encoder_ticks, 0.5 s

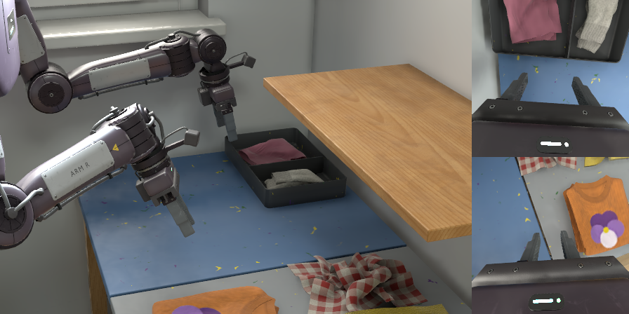R joints 7 30 -41 115 -41 -88 91, 421 -122 130, 43 -18 -88, -11 -98 15, 36. L joints 15 2 10 88 -1 -90 -1, 560 313 132, 20 3 -98, 15 -99 0, 80. Torso joints 844. Base. Camera 299 -1371 845, 15 90 -42, 99 -16 1
2133,2385,1580,3354,1582,1044,3081,36,2213,2075,2165,3048,2038,1019,2033,80,844,0,0,2048

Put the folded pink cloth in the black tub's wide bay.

done
